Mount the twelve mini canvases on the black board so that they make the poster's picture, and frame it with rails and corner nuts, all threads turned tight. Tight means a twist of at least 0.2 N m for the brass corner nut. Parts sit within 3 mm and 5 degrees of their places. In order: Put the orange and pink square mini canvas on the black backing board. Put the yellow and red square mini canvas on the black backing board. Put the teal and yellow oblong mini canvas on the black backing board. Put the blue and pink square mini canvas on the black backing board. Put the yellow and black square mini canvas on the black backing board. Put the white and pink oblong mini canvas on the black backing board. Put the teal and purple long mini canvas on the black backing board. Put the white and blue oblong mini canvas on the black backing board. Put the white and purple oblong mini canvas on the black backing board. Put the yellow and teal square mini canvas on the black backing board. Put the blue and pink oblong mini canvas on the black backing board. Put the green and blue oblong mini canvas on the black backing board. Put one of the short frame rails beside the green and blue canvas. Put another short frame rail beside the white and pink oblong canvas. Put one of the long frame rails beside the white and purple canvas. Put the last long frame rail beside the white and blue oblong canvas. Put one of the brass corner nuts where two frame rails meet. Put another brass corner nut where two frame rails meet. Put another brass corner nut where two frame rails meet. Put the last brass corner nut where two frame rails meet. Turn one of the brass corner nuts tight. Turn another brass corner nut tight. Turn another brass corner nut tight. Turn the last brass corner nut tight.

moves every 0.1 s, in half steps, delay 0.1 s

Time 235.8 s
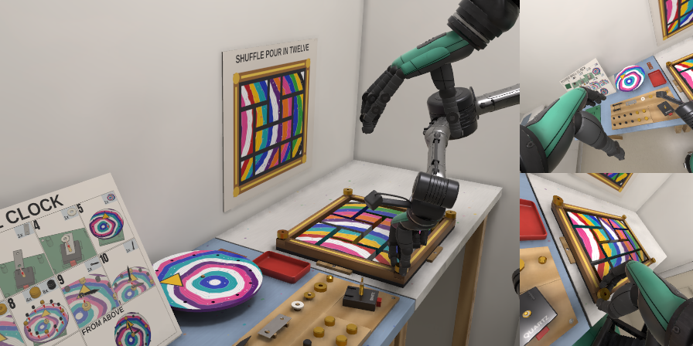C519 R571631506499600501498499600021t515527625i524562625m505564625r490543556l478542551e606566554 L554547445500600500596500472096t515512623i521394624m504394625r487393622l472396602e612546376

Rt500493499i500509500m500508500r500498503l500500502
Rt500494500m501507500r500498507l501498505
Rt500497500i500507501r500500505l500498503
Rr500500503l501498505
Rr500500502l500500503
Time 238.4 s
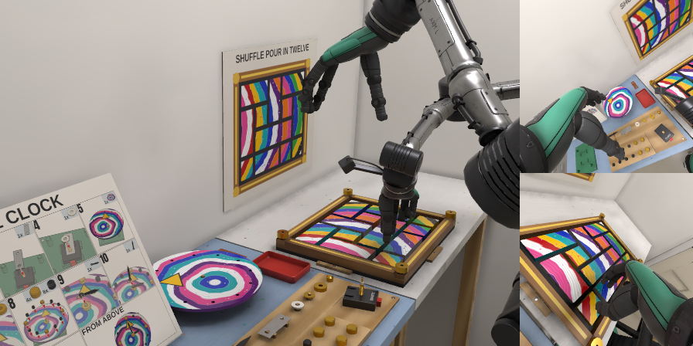C519 R569623528500600501527499596035t515521624i524572626m506572625r490540566l479540560e615559566 L535547475500600500584500446096t515512623i521394624m504394625r487393622l472396602e570546392

hold
hold
hold
hold
Lr500502501
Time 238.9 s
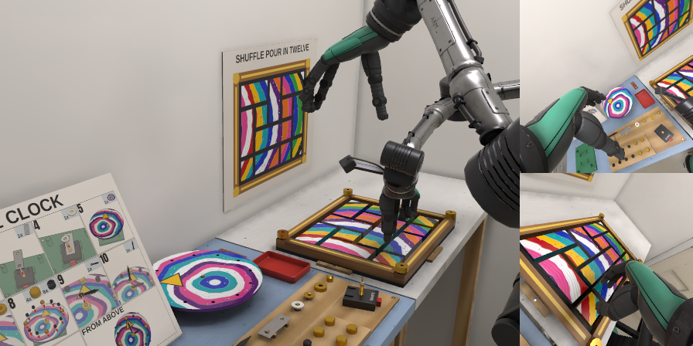C519 R569623528500600501527499596035t515521624i524572626m506572625r490540566l479540560e615559566 L535547475500600500584500446096t515512623i521394624m504394625r487393622l472396602e571546392

Li501500500m501500500r500525500l501510505
Li502500500m502500500r501555484l504540505
Lr502560458l507563484
Li502500500r502540445l506553458
Lr501514460l502526457
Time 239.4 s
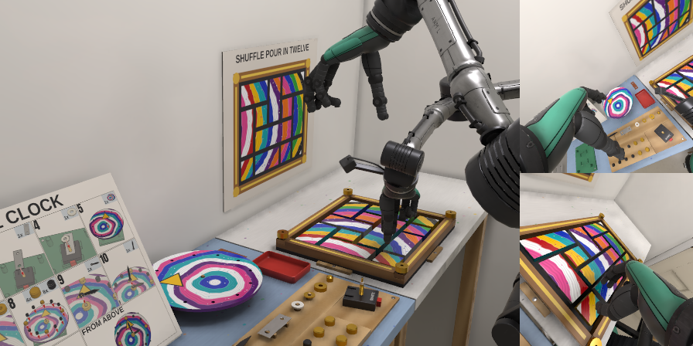C519 R569623528500600501527499596035t515521624i524572626m506572625r490540566l479540560e615559566 L536547475500600500584500446096t515512623i523394624m506394625r489458584l478458589e571546392

Lr501502483l501504471
Lr501500496l500499489
hold
Re494480498 Lr500500499l501500498
Re490460495
